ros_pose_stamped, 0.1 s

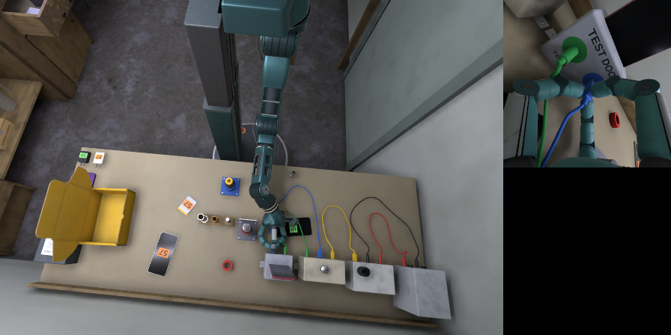R 151 -596 39, 6 -96 -26, -85 -19 49, 12, tips 0 -15 137, 12 7 137, -12 7 137. Base. Camera 55 -591 1072, -2 30 -95, 99 11 1
pose: {position: {x: 0.1506, y: -0.5957, z: 0.0388}, orientation: {x: 0.701, y: -0.373, z: 0.321, w: 0.517}}
gripper: {position: 0.0119}
thumb: {thumb_x: 0.0000, thumb_y: -0.0146, thumb_z: 0.1370}
index: {index_x: 0.0122, index_y: 0.0070, index_z: 0.1371}
middle: {middle_x: -0.0122, middle_y: 0.0070, middle_z: 0.1370}
base: {forward: 0.0000, left: 0.0000, turn_left: 0.000}

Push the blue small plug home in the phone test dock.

pose: {position: {x: 0.1506, y: -0.5959, z: 0.0390}, orientation: {x: 0.701, y: -0.372, z: 0.320, w: 0.517}}
gripper: {position: 0.0000}
thumb: {thumb_x: 0.0000, thumb_y: -0.0116, thumb_z: 0.1350}
index: {index_x: 0.0072, index_y: 0.0040, index_z: 0.1341}
middle: {middle_x: -0.0072, middle_y: 0.0040, middle_z: 0.1340}
base: {forward: -0.0001, left: 0.0000, turn_left: 0.000}
